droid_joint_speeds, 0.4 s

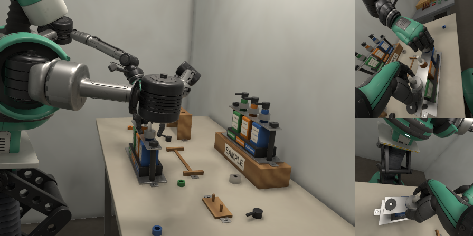R joints 91 37 -84 91 122 -94 -80, 414 -83 946, -8 -9 -99, -74 67 0, 30, tips 15 16 124, 15 78 126, 6 44 74, -10 40 66, -21 39 60. L joints 124 49 -123 112 119 -38 -16, 450 67 945, -12 -5 -99, -43 90 1, 30, tips 15 -16 124, 15 -78 126, 7 -44 74, -10 -40 66, -22 -39 59. Torso joints 233. Base. Camera -45 -1045 1293, 48 83 -27, 87 -49 6

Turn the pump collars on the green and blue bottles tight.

[0.09, -0.25, -0.10, -0.16, -0.02, -0.37, -0.58, 0.81, -0.002, 0.022, 0.000, 0.000, -0.027, 0.000, 0.000, 0.000, 0.000, 0.000, 0.000, 0.000, 0.000, 0.000, 0.000, 0.33, -0.03, -0.28, 0.34, -1.07, 0.20, 1.80, 0.83, 0.002, -0.018, 0.000, 0.000, 0.026, 0.000, 0.000, 0.000, 0.000, 0.000, 0.000, 0.000, 0.000, 0.000, 0.000, -0.006, 0.000, 0.000, 0.000]
